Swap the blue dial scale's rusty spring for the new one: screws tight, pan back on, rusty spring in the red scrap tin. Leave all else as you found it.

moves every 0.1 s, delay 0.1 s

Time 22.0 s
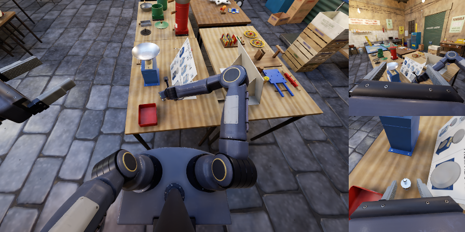C562 R483670391468573560589500546054e564581334 L424552311551507586585512448110e449544205 E500562

R541475471499496500500
R542476471499496500500
R541476471500495500500
R541476471500495500500
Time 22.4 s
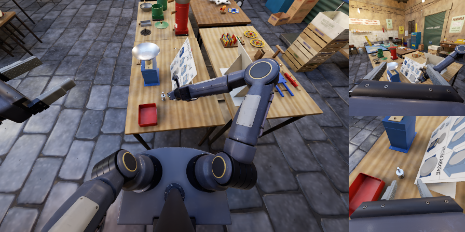C562 R497661381466574558586500550054e576571325 L424552311551507586585512448110e449544206 E500562

R541476471500496500500
R541477472499496500500
R540477472499496500500
R541476471500496500500
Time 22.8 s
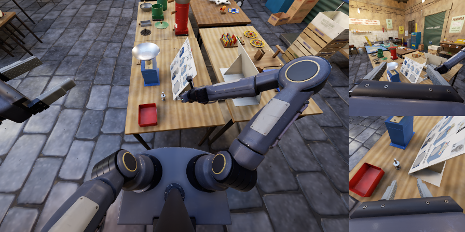C562 R516650368462574556583500556054e590554303 L424552311551507586585512448110e449544206 E500562

R539478472500496499500
R539478473499495499500
R539476473500495500500
R540474472500496501500
